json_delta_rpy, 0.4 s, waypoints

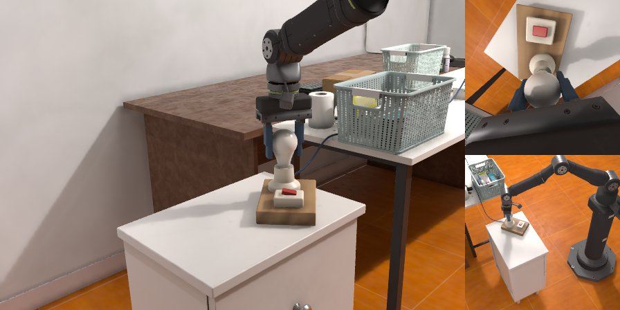R 225 700 118, -1 0 -100, -88 48 1, 56. Camera -519 27 450, 63 71 -32, 74 -67 -4

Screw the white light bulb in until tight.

{"arm": {"position": {"x": -0.9, "y": 0.1, "z": -1.1}, "rotation": {"roll": 0.1, "pitch": 0.2, "yaw": -23.5}, "grip": 0.47}}
